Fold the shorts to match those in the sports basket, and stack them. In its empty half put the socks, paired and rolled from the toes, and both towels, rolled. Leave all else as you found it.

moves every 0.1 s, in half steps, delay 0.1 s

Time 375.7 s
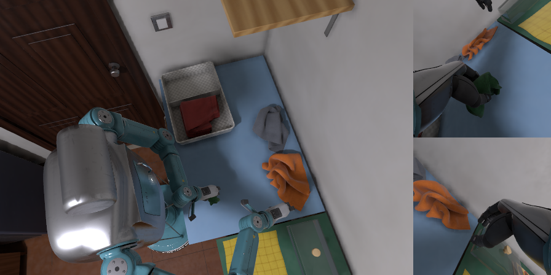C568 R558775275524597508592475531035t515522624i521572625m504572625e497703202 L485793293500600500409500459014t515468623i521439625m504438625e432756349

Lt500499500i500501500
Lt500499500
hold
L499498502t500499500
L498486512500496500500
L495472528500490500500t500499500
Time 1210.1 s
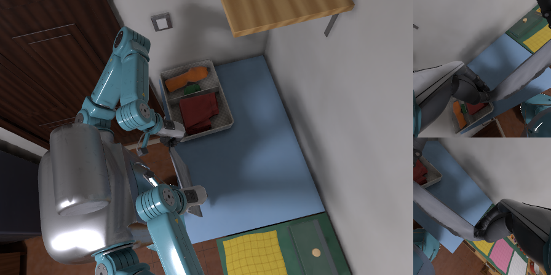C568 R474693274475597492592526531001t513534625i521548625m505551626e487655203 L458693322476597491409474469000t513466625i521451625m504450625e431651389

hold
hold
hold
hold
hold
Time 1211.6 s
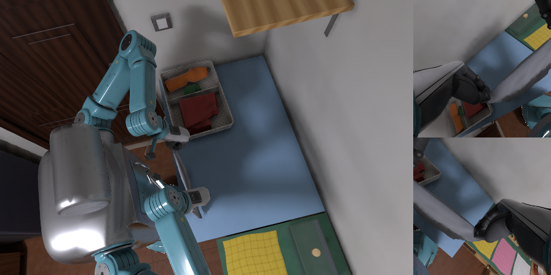C568 R477706276478597492592523531001t513534625i521548625m505551626e490661203 L461706323477597492408476469000t513466625i521451625m504450625e434657391

R550546516503500490500 L550546516503500490500
R550544516503500490500 L550546516503500490500
R548544515503500490500 L548546515503500490500
R546546515503500490500 L544546514503500490500
R544546514503500490500 L543546516503500490500
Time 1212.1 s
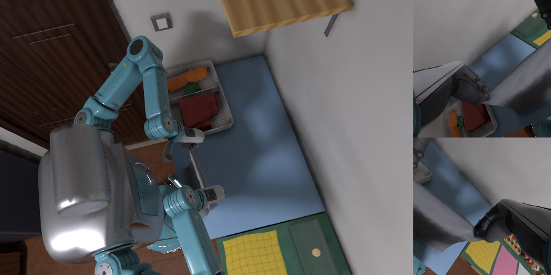C568 R490718280486599495594515531001t513534625i521548625m505552626e493669204 L474718327485599495406485469000t513466625i521451625m504450625e437665392

R544546514503500490500 L544546514502500492500e507522504
R544546514502500492500 L544544514502500492500
R544546514504500493500e506524500 L544544514502500492500
R544544514505500491500 L544546514501500490500
R544544514503500490500 L544546514503500490500
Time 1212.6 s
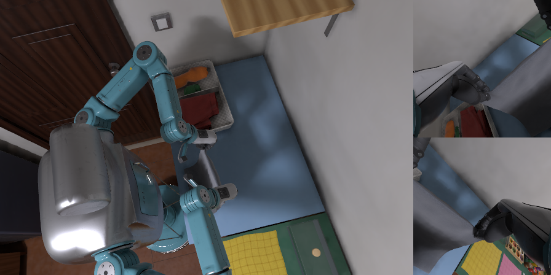C568 R501730284493600497595508532001t513534625i521548625m505552626e496676205 L486730331492600498405492468000t513465625i521451625m504450625e440672393

R544546514502500492500 L544546514502500492500
R544546514502500492500 L544546514502500492500
R544546512502500492500 L544546514501500492500
R544544514502500492500 L544546514501500492500
R544544514504500493500 L544544514502500492500
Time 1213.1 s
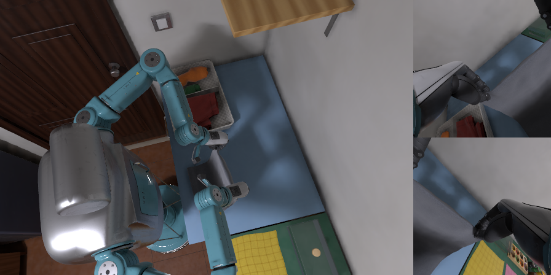C568 R513742288499600499595501532001t513534625i521548625m505552626e497684207 L498742335499600500405499468000t513465625i521451625m504450625e442680393

R544546514504500493500e505522512 L543544516502500492500e509524492
R546546515502500492500 L544546514502500492500e508524494
R546544515502500492500 L544546514502500492500e509528492
R544546514502500492500 L544546514502500492500e509530490
R544546512502500492500 L544546514502500492500e510528489
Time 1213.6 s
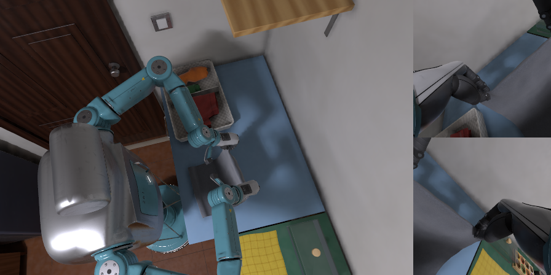C568 R526756292506600501595494532001t513534625i521548625m505552626e499692212 L511756339505600502405506469000t513465625i521451625m504450625e446689390

R544546512502500492500 L544546514502500492500
R544546514502500492500 L546544515501500492500
R544544514504500493500 L545544517501500492500
R544544514504500493500 L546544515502500492500
R546544515502500492500 L544544514502500494500
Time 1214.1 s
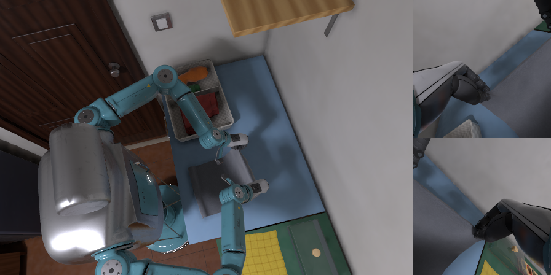C568 R538768296512599504594488532001t513534625i521548625m505552626e499700217 L523768344511599504406512469000t513465625i521451625m504450625e448697386

R546544515502500494500 L544544514502500494500
R546544515502500494500 L546546515501500492500e512528475
R546544515504500493500e498526531 L546546515501500492500
R546544515504500493500 L546542515502500494500
R546542515502502492500 L546544515502500494500
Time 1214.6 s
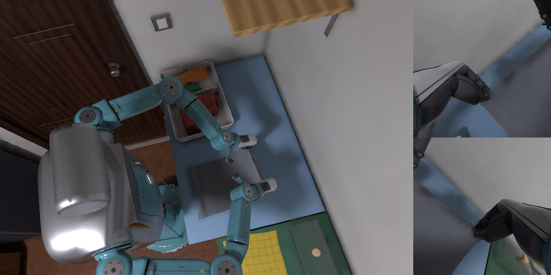C568 R549778300517598505593483532001t513534625i521548625m505552626e499706223 L533778347516599506406517469000t513465625i521450625m504450625e451704381

R546544515502502494500 L548544515502500492500
R546544515502500494500 L548544515501498492500
R546540515504500493500 L544540514500498494500
R538532512 L536534512502500494500
R527524509501500496500 L527524509
